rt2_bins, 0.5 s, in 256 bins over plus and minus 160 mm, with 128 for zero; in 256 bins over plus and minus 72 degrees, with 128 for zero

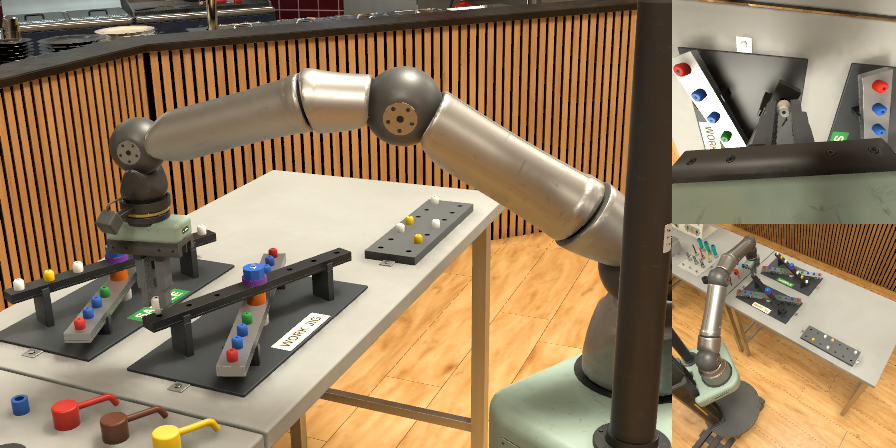R 492 493 903, 0 0 -100, 79 61 0, 15. Base. Camera -646 965 1422, 78 -54 -33, -58 -81 -4

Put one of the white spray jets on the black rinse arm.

0 128 127 121 128 128 128 255 128 128 128
